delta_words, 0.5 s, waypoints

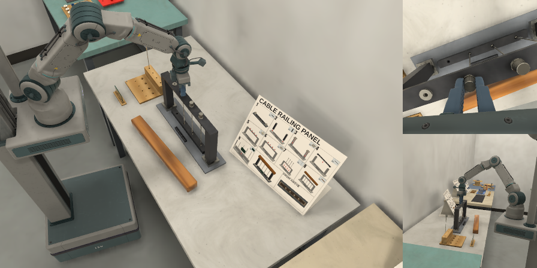R -81 979 1039, 0 100 0, 28 0 -96, 16. Base. Camera 1220, 0 77 63, 100 0 0

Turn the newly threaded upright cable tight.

R up 1 away 1 cw 27 close 9 B500500500
